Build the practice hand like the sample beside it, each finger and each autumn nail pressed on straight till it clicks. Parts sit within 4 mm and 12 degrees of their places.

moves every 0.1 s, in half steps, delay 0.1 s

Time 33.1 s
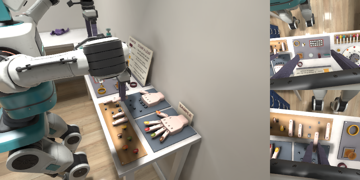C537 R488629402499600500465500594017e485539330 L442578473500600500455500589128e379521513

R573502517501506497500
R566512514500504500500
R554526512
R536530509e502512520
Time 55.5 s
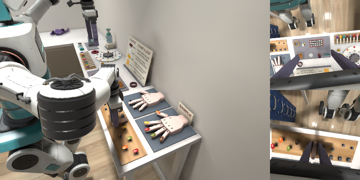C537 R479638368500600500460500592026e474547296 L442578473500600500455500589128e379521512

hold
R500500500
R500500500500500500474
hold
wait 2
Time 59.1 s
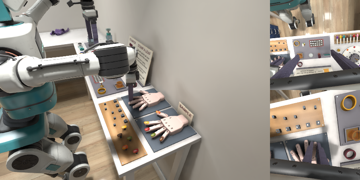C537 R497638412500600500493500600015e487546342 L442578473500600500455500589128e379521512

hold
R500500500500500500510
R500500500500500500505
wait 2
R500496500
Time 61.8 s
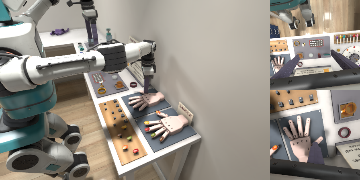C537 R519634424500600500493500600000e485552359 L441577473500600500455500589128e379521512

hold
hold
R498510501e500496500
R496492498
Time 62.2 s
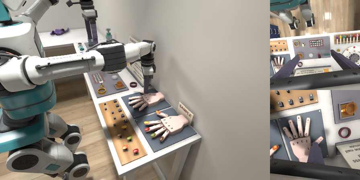C537 R519634424501600500493501600000e485552359 L441577473500600500455500589128e379521513

R486482488
R475476473
R469486467
R468498466
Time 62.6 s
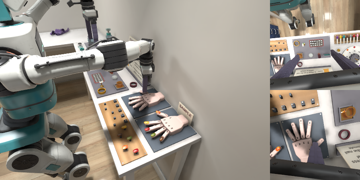C537 R516631421501600500493500600000e486548354 L442578473500600500455500589128e379521513

R469508467
R470514469
R482518481
R494520494
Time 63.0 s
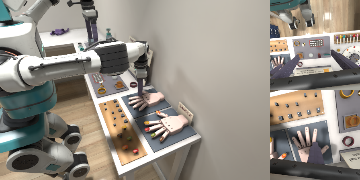C537 R509633414501600500493500600000e487546344 L442578473500600500455500589128e379521513

R500524500
R500530500
R499532498
hold
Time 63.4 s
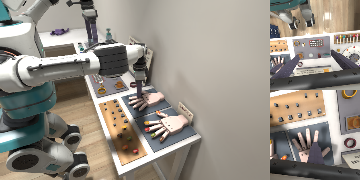C537 R509634413501600500493500600000e487547344 L441577473500600500455500589128e379521513

hold
hold
R499510498
R500492496
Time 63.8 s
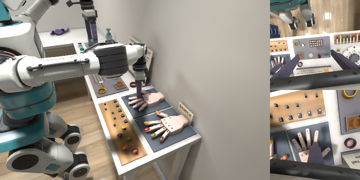C537 R509634413501600500494500600000e487547344 L441577473500600500455500589128e379521513

R506488478
R510492462
R508506470
R504518491
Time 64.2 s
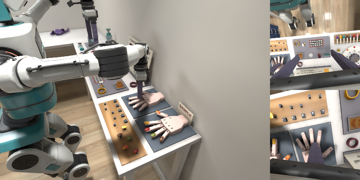C537 R510633409500600500493500600000e487546340 L442577473500600500455500589128e379521513

R500524500e500504504
R498530501
R500532500
hold
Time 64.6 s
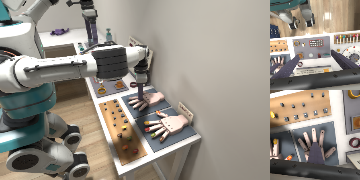C537 R510634407501600500494500600000e487546339 L441577473500600500455500589128e379521513

hold
hold
R498510501
R500492500499498503500
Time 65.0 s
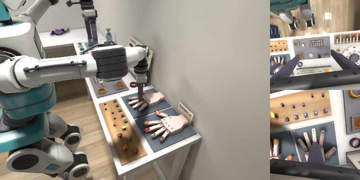C537 R510634407501600500494500600000e487546339 L441577473500600500455500589128e379521513

R505488492499490503500
R510490482500482500500
R512498477500478500500
R513502478500478500500
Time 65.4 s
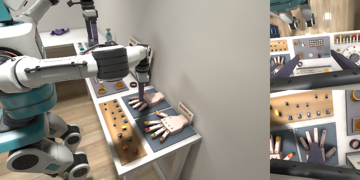C537 R511633405500600500486500599000e487546337 L442577473500600500455500589128e379521513

R508510486
R502516496500496500500
R500522500
R500530500
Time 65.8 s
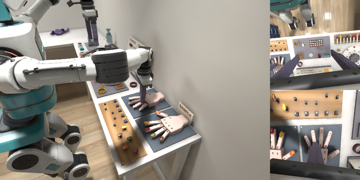C537 R513634402500600500476500597000e487547335 L442577473500600500455500589128e379521512

R499532498
hold
hold
hold
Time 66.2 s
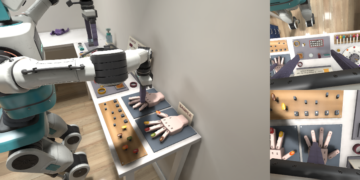C537 R513634402501600500476500597000e487547335 L441577473500600500455500589128e379521513

R500510500
R501492497499498503500
R507488491501484502500
R510490482500470500500
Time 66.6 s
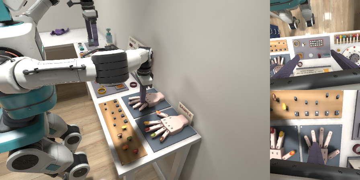C537 R513634402500600500475500597000e487547334 L442578473500600500455500589128e379521513

R513498478500464500500
R514504480500466500500
R508510486500480500500e500498496
R503516494
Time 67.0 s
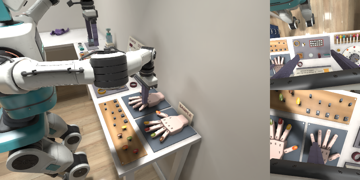C537 R516633398500600500453500588000e487547331 L442577473500600500455500589128e379521513

R500522500
R500530500
R500532500498500501500
hold
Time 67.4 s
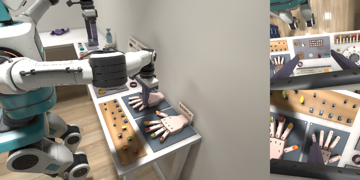C537 R516634397501600501450500587000e487547331 L441577473500600500455500589128e379521512

hold
hold
R500512500498500501524
R500494500
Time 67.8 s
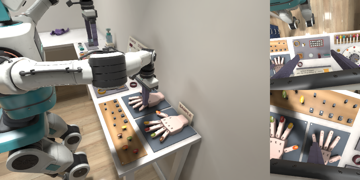C537 R516634397501600500450500587000e487547331 L441577473500600500455500589128e379521512

R499480498
R495468491
R485474467500502500500
R476486440501504502500
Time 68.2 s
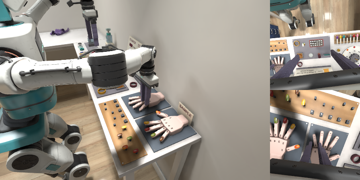C537 R515630395500600500450500587024e486546329 L442577473500600500455500589128e379521512

R471494424501506502500
R470498418500506500500
R467500417
R467502417498504501500
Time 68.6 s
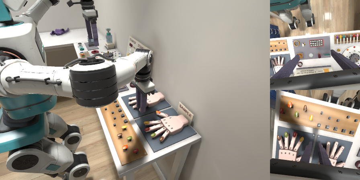C537 R509629379501600500454500589024e482544313 L442577473500600500455500589128e379521512

R467502417498506501500
R467500417e454510423
R467500417499504503500e449510426
R467502417499506503500
